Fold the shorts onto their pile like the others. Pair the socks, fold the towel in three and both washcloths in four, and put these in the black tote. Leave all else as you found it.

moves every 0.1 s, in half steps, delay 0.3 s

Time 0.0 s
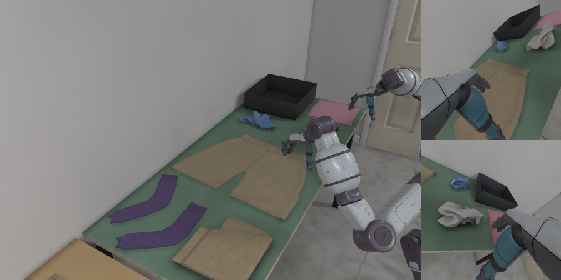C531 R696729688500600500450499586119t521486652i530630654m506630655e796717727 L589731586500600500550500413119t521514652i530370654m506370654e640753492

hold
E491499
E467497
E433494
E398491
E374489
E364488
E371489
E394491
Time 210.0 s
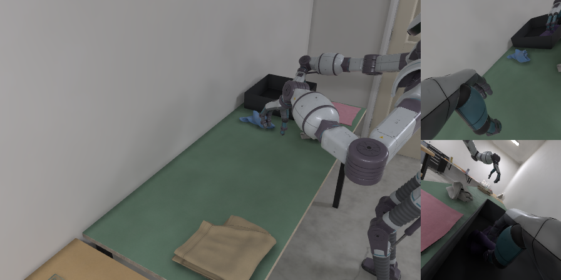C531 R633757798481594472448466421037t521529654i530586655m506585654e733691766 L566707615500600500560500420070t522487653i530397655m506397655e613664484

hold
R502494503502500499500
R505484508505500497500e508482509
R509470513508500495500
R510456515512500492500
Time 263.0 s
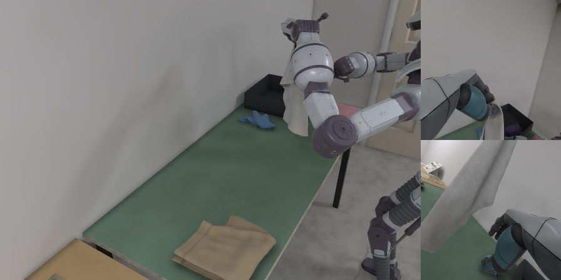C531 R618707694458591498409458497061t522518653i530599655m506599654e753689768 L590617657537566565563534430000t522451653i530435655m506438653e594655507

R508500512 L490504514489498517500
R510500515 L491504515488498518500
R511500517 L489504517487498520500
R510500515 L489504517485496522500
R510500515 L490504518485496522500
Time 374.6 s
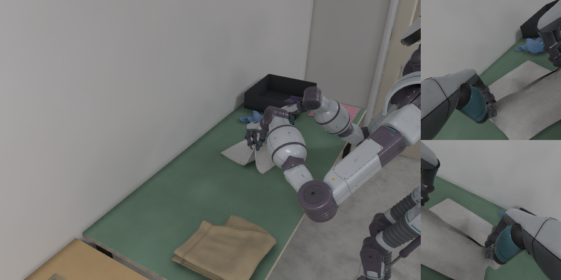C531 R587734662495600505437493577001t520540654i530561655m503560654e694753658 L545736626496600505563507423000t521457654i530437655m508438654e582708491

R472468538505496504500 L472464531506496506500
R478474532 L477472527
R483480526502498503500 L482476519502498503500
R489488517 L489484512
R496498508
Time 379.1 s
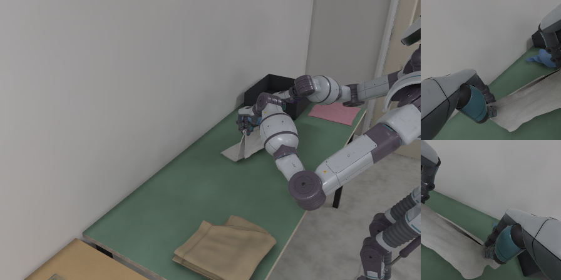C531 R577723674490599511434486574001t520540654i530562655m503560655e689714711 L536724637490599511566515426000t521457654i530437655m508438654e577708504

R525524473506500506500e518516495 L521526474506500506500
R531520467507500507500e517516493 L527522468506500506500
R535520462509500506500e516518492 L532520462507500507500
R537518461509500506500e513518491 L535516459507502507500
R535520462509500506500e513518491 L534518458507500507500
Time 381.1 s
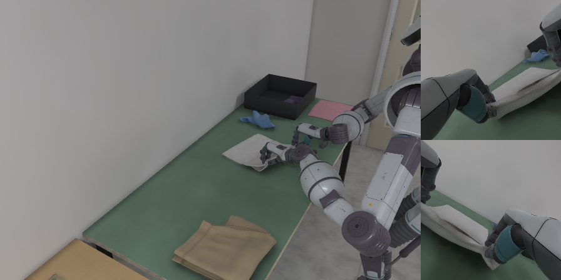C531 R602749647466586538443449564000t520541654i530563655m503561655e705733700 L560750610466586538557551436000t521457654i530436655m508438654e614716459

R516526484509500506500e542534465 L515528483508500509500
R512518489508500504500e531524474 L511520488506500506500
R507512496e520512487
L501504497501500502500
hold
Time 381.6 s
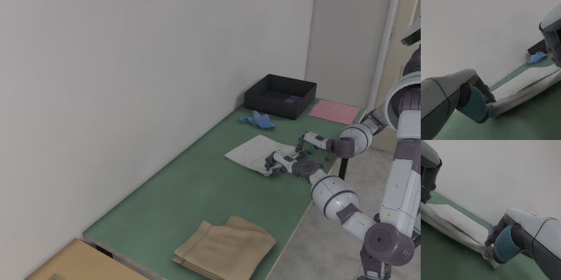C531 R606755642460580545447440560000t520542654i530563655m503561655e716744689 L565757605460579545553561441000t521457654i530436655m508438654e632724455

Ri498473487
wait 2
R508502494e510508493 L506500491
R516502487e519516482 L513500484
R523502480e525520473 L518502476
R524500479e527520472 L519498475
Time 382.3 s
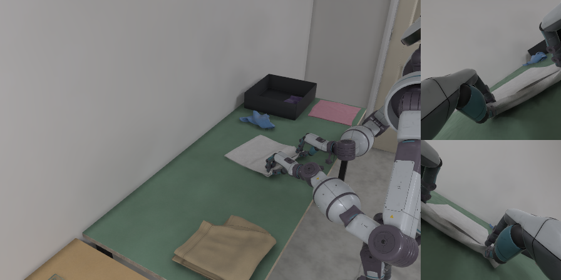C531 R607756641459579546447439559000t520542654i530563655m503561655e718746687 L565758604459579546553562441000t521457654i530436655m508438654e636725455

R523502480e529520471 L519500475
R520504479e528520469 L518502476
R520502479e528518469 L516500477
R523502480e529516471 L518502476
R517500486e523512480 L512500482
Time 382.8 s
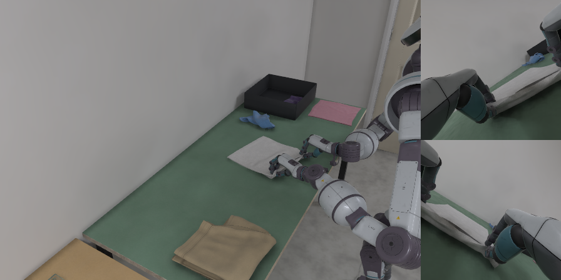C531 R611756637459579546447439559000t521542654i530563655m503561655e724750681 L569758600459579546552562441000t521457654i530436655m508438654e640723450

hold
R503502501
hold
hold
hold
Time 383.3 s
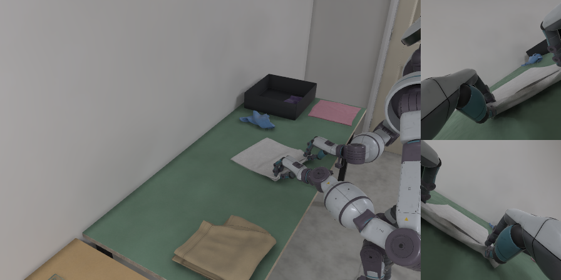C531 R615756633459579546448439559000t521542654i530563655m503561655e728753675 L573758596459579546552562441000t521457654i531436655m508438654e645721447

Rt505538484i498475488m504489493 Lt505463484i498524489m499511494
Rt503524491i499488494m503498496 Lt503477491i499511494m499501497
Rt501502498i500511501m501514499 Lt501499498i499491499m498486500
Rt500489500i499514499m500521500 Lt500512499i500481500m499478500
Rt500486500i499520499m500520500 L501500497t500515500i499479500m499479500
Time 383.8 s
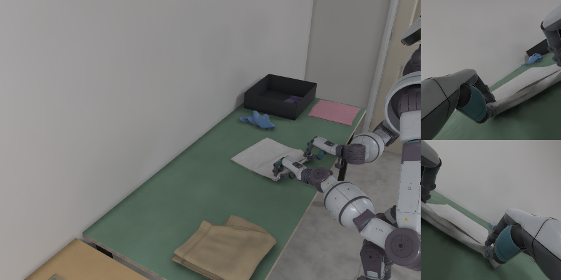C531 R614756633459579546448438559000t521542654i530564655m504561655e728753675 L572758596459579546553562441000t521457654i530436655m507438654e645721447

Rt500485500i499518498m501515500 Lt500516501i500482499m500487500
Rt500494500i500510500m500505500 Lt500506500i500494499m500496500
Rt500499500i500501500 Lt500501500
Rt500502500 Li500503500
Li500502501
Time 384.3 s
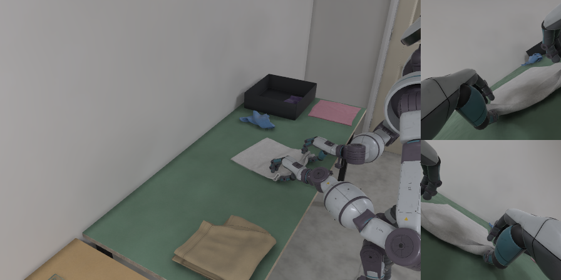C531 R615756633459579546448438559034t521531653i529584654m506585655e729753675 L572758595459579546552562441034t521469653i530414655m505414654e645721447

hold
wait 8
L502500499
hold
hold
hold
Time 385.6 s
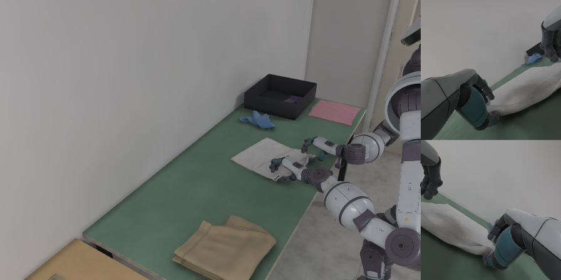C531 R615756633459579546448439559035t521530653i529585654m506586655e729753675 L572758595459579546552562441035t521470653i530415655m505414654e645721447

R511500488e520512479 L509500489499500498500
R522500476497500499500e539522454 L520500477
R532498464495500496500e550528438 L530498466496500498500
R529492464494498494500e547526433 L533492466494500494500
R519484475489500491500e538524431 L519484478489500491500
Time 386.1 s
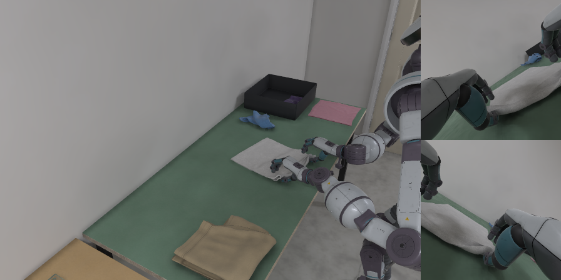C531 R616757632460579546447439559035t521530653i529585654m506586655e730754674 L573759594460579546553561441035t521470653i530415655m505414654e646720446

R508474490484500487500e525522430 L509474492483500485500
R499462498483500485500e510520428 L500462500482500483500
R497456499484500484500e500520425 L498458501482500483500
R500458500488500489500e492516433 L500460500485500488500
R502464499490500492500e490512449 L502464499490500492500
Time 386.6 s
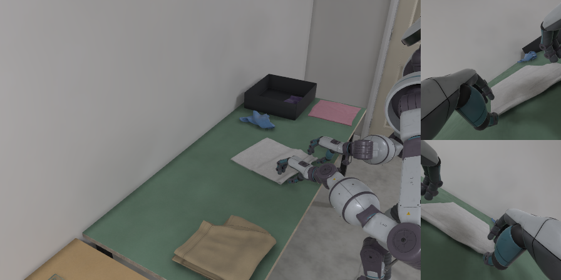C531 R621753626466586538443449564035t521530653i529585654m506586655e740760658 L579754588466586539557552436035t521470653i530415655m505414654e640709439

R501482502e493506471 L502482499494500494500
L500490500
hold
R500500500
hold
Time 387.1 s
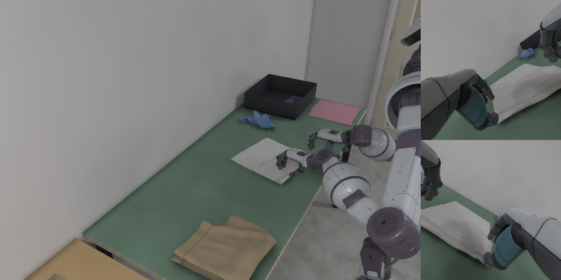C531 R621745626473592530439460568035t521530653i529585654m506586655e738764643 L579747588473591531561541432035t521470653i530415655m505414654e622694439

hold
R490498507498500497500t500498500i500502500m500502500 L491498508497500499500t500502500i500497499m500498500
R481496515495500496500t500494500i500506500m500506500 L482496517495500496500t500505500i500494499m500494500
R467496527491500494500t500491500i500509500m500509500 L471494529492500491500t500509500i500491500m500491500e464524536
R460498537489500491500t500489500i500511500m500511500 L463494539488500489500t500511500i500489500m500489500e457536548
R452496544487500487500t500489500i500511500m500511500 L459494547487500487500t500512500i500489500m500489500e460560563
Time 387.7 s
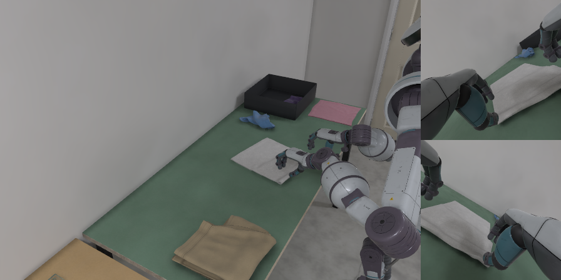C531 R620745627474592530439461568037t521530653i529586654m506586655e738764643 L578746589473592530561540432036t521471653i530414654m505413654e621694440

R449494546484500487500t500488500i500511500m500511500 L454494550485500488500t500512500i500488500m500489500e466574575
R449498546484500487500t500488500i500511500m500511500 L457498551486500486500t500512500i500489500m500489500e463572582
R450496548485500488500t500488500i500511500m500511500 L455496552487502487500t500511500i500489500m500489500
R450506548485500488500t500489500i500511500m500511500 L457504551487500487500t500511500i500489500m500489500
R450510548486500490500t500489500i500511500m500511500e451490513 L458508552486500490500t500511500i500489500m500489500
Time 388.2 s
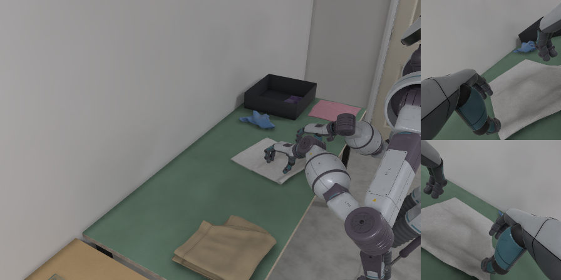C531 R610745636483597519435474572069t521514653i530603655m506603655e726764643 L569746599483597519565526428069t521487653i530397654m505397654e612706453

R452520547489500491500t500489500i500511500m500511500 L460516551489500491500t500511500i500489500m500489500
R456524546490500492500 L460522551489500491500
R461530543490500492500 L463524546490498492500
R463528539491500494500 L467522541490498492500
R472524531492500496500 L475520531494500494500
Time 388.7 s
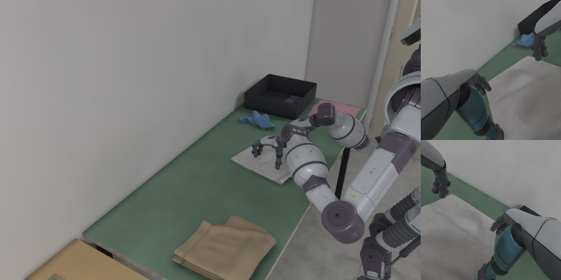C531 R598747647493599508434489574104t521496653i530621655m505620655e712761646 L559748611493599509566511426104t521504653i530380654m505380654e601717473

R480518521495500496500 L482516524495500496500
R489508509 L492510513
L496502505
hold
hold
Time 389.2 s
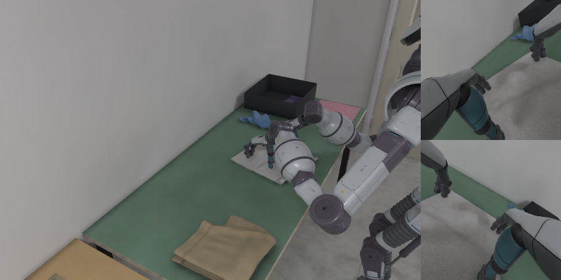C531 R591754655499600501433498574108t521494653i530622655m505622655e706760647 L552754619499600501567502426108t521506653i530378654m505378654e595722488

hold
hold
R499510503497500499500 L500510500499500498500
R499516503 L498522501
R498522501 L498528501499500498500
R498520501499500498500e506500506 L498526501499500498500
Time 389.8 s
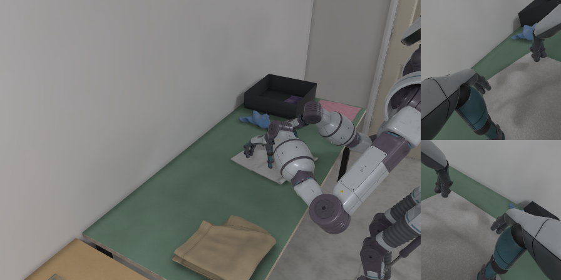C531 R590754655499600502433498574108t521494653i530622655m505622655e706760647 L552754620499600501567502426108t521506653i530378654m505378654e595722489

R498522501 L499524503499500498500
R499520503499500498500 L499524503
L498518501497500499500
hold
L500500500500500500500
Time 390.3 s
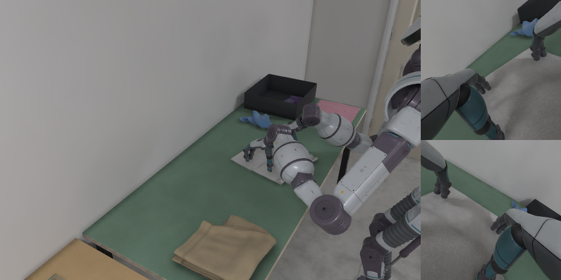C531 R590758655500600500433500574108t521494653i530622655m505622655e708760647 L552760620500600500567500426108t521506653i530378654m505378654e596724490

hold
hold
hold
R500508500 L500506500
R500514500 L500512500
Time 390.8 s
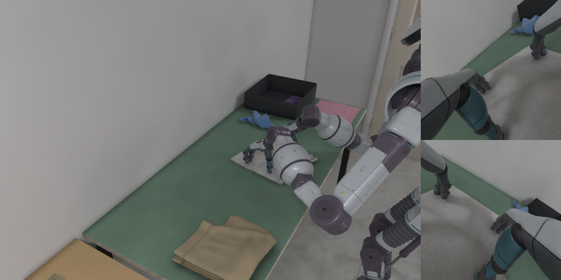C531 R590760655500600500433500574108t521494653i530622655m505622655e708760647 L552762620501600499567499426108t521506653i530378654m505378654e596724490

L500512500
R500506500
Lm501500500
hold
Lt501501500
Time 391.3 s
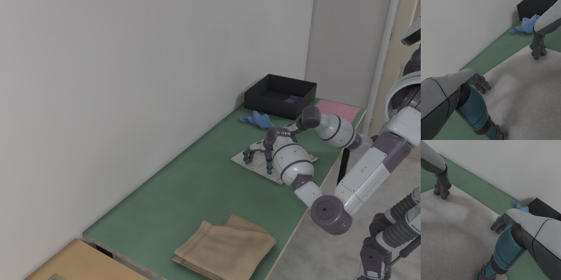C531 R590761655500600500433500574109t521494653i530622655m506622655e709760647 L552763620501600499567499426108t521506653i530378654m505378654e597725490

Rt500504500i500497500m500497500 Lt501496500i500505500m500504500
Rt500505500i500495500m500495500 Lt500494500i500506500m500505500
Li500506500m500506500
Rt500506500i500495500m500495500 Lt500493500i500506500m500506500
Rt500506500i500495500m500495500 Lt500493500i500506500m500506500
Rt500507500i500495500m500495500 Lt500493500i500506500m500506500
Rt500507500i500495500m500495500 Lt501492500i500506500m500506500
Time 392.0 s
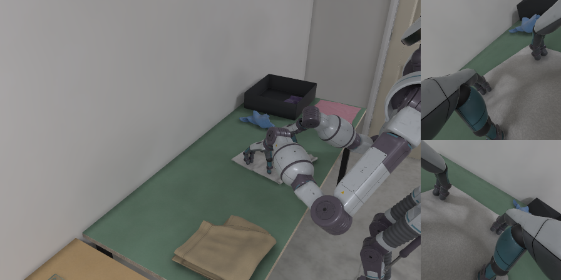C531 R590761655500600500433500574102t521496653i530618655m506619654e709760647 L552763620501600499567499426099t521503653i530384654m506382654e597725490

Rt501507500i500494500m500495500 Lt501492500i500506500m500505500
Rt501507500i500494500m500495500 Lt501492501i500506501m500505501
Rt501507500i500494500m500495500 Lt500492501i500506501m500505501
Rt500507500i500494500m500495500 Li500505500m500505500
Rt500507500i500494500m500495500 Lm500505500
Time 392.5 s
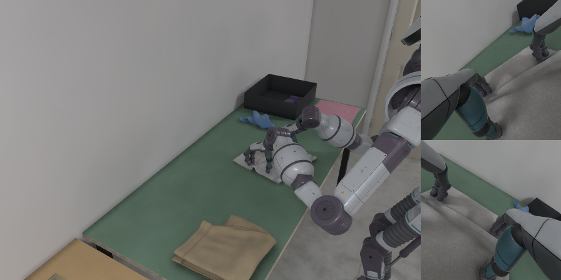C531 R590761655500600500433500574088t521504653i530611654m506613654e709760647 L552763620501600499567499426083t521495652i530393654m506390654e597725490

Rt500507500i500494500m500495500 Lt500496500i500504500m500505500
Rt500506501i500494501m500495501 Lt500496500i500505500m500505500
Rt500506501m500495501 Lt500495500i500505500m500505500
Ri500495500m500495500 Li500505500m500505500
Rm500495500 Lt500495500i500505500m500505500
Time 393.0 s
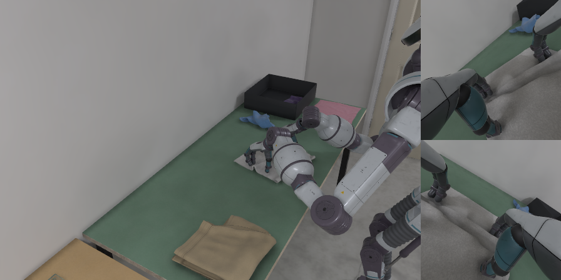C531 R590761655500600500433500574074t521511653i529604654m506606654e709760647 L552763620501600499567499426072t521490653i530399655m506397655e597725490

Rt501504500i500495500m500495500 Lt501495500i500505500m500505500
Ri500495500m500495500 Lt501494500i500505500m500505500
Ri500495500m500495500 Li500506500m500505500
Rt500505500i500494500m500495500 Lt500494500i500506500m500505500
Ri500494500m500495500 Lt500494500i500506500m500505500
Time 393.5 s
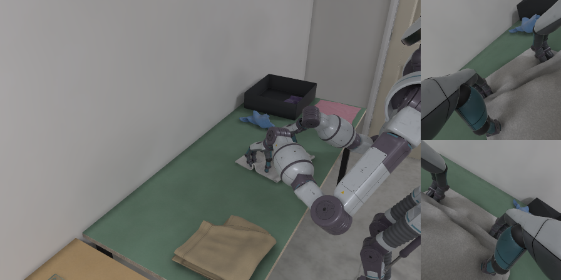C531 R590761655500600500433500574065t521514653i529598655m506599654e709760647 L552763620501600499567499426061t521487653i530406655m506405654e597725490

Rt500505500i500494500m500495500 Lt500494500i500506500m500505500
Rt500505500i500494500m500495500 Lt501494500i500506500m500505500
Rt500505500i500494500m500495500 L498506501t501494500i500506500m500505500
Rt501506500i500494500m500495500 Lt501494500i500506500m500505500
Rt501506500i500493500m500495500 Lt500493500i500506500m500505500
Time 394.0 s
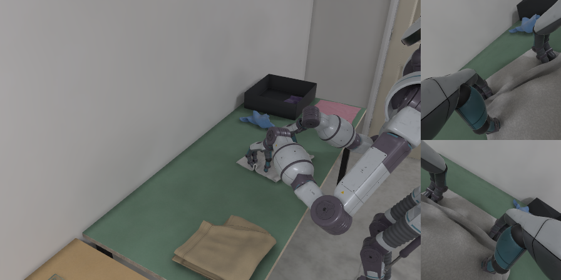C531 R590761655500600500433500574054t521517653i529591655m506592654e709760647 L552763620501600499567499426049t521483653i530415655m506412654e597725490

Rt501506500i500493500m500495500 Lt500493500i500507500m500505500
Rt500506500i500493500m500495500 Lt500493500i500507499m500505500
Rt500506499i500493499m500495500 Lt501493500i500507499m500505500
Rt500507499i500493499m500495500 Lt501492500i500507500m500505500
Rt500507500i500493500m500495500 Lt501492500i500505500m500505500
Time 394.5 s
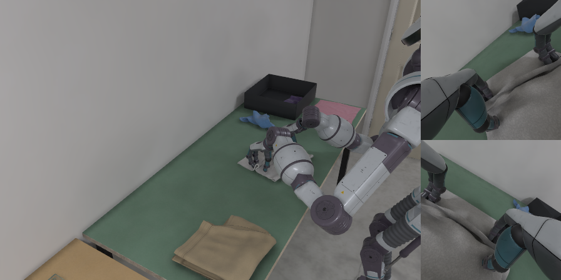C531 R590761655500600500433500574042t521522654i529582655m506584654e709760647 L552763620501600499567499426036t521478653i530424655m506420654e597725491

Rm500495500 Lt500491500i500506500m499505500
Rt500506500i500494500m500495500 Lt500491499i500507499m499505500
Rt500507500i500492499m500495500 Lt500495499m500505500
Rt500508499i500492499m500495500 Li500507499m500505500
Rt500503499i500493499m500495500 Lm500505500
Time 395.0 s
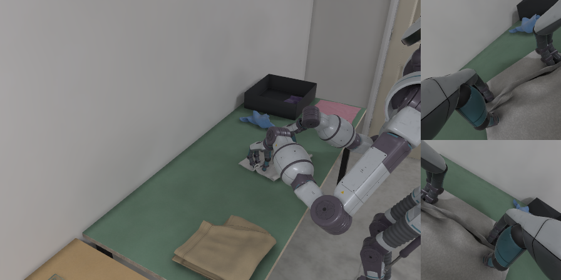C531 R590761655500600500433500574029t521527654i529574655m506577654e709760647 L552763620501600499567499426022t521472654i530431655m506427655e597725491

Ri500493499m500495500 Lm500505500
Ri500493500m500495500 Lm500506500
Rt501503500i500497500m500495500 Lm500506500
Ri500499499m500494500 Lt501488498i499507497m500502498
Rm500494500 Lt502474494i499516494m501506496
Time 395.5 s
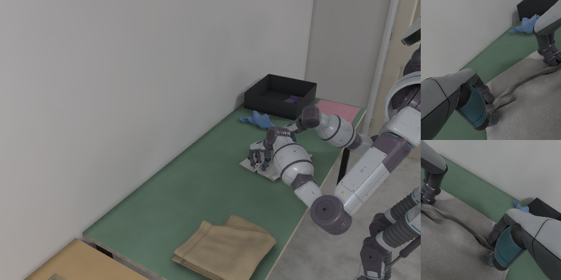C531 R590761655500600500433500574020t521528653i529567655m506570655e709760647 L552763620501600499567499426015t521471653i530436655m506434655e597725491

Rm500494499 Lt504461488i498524489m501509494
Rt501512498i500493498m500497498 Lt505461486i498525488m501510494
Rt502526494i499484494m501494496 Lt505462486m501510494
Rt504538488i499476490m501490494 Lt505462486m501510495
Rt504540487i499475489m501489494 Lt505462486m501511495
